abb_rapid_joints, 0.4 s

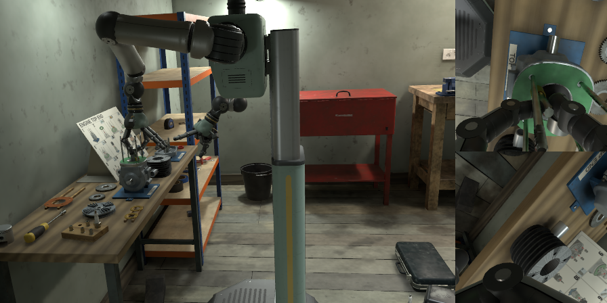R joints 32 55 -125 144 85 -55 -23, 296 -175 123, 58 16 -80, 50 71 50, 126, tips 0 -69 145, 23 -40 42, 0 110 122, -23 -40 39. L joints 104 5 -121 102 -64 7 9, 458 22 180, 1 9 -100, 100 8 2, 4, tips 0 26 147, 23 -104 127, 0 4 137, -23 -104 128. Torso joints 831. Base. Camera -113 1534 596, 14 -95 -27, -99 -13 -5
T_ROB_R: MoveAbsJ [32.3,54.6,-124.6,144.3,85.0,-55.5,-22.6], vmax, fine, tool0;
T_ROB_R: g_MoveTo 126.1;
T_ROB_R: Set_thumb [0.0,-68.9,144.5];
T_ROB_R: Set_index [23.0,-39.5,42.3];
T_ROB_R: Set_middle [0.0,109.6,122.0];
T_ROB_R: Set_ring [-23.0,-39.9,39.4];
T_ROB_L: MoveAbsJ [103.5,4.8,-120.9,101.5,-63.9,7.2,9.2], vmax, fine, tool0;
T_ROB_L: g_MoveTo 4.1;
T_ROB_L: Set_thumb [0.0,25.5,146.9];
T_ROB_L: Set_index [23.0,-104.4,127.4];
T_ROB_L: Set_middle [0.0,3.7,137.0];
T_ROB_L: Set_ring [-23.0,-103.6,127.9];
Set_torso [831.0];
Set_base [0.0,0.0,0.0];

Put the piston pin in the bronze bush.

T_ROB_R: Set_index [23.0,-7.3,22.2];
T_ROB_R: Set_middle [0.0,109.6,121.6];
T_ROB_R: Set_ring [-23.0,-5.3,19.6];
T_ROB_L: MoveAbsJ [103.6,3.6,-120.6,106.1,-65.3,-0.1,18.6], vmax, fine, tool0;
T_ROB_L: g_MoveTo 0.0;
T_ROB_L: Set_thumb [0.0,16.9,144.8];
T_ROB_L: Set_index [23.0,-104.4,127.5];
T_ROB_L: Set_middle [0.0,12.5,131.4];
T_ROB_L: Set_ring [-23.0,-103.1,128.4];
Set_base [0.1,0.1,0.0];
